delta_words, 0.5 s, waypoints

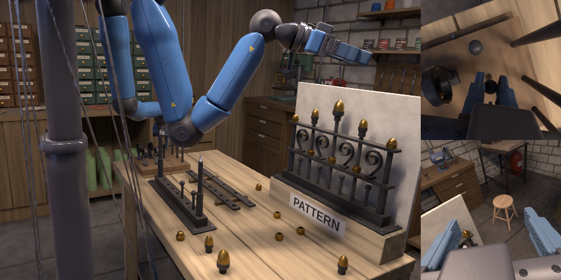R 339 -5 779, 95 29 -12, -13 0 -99, 94. L -230 473 1651, 2 95 32, 100 0 -4, 20. Base. Camera 573, 1 25 97, 100 -3 0

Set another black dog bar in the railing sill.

R right 0 L up 22 near 1 close 20 B500500500
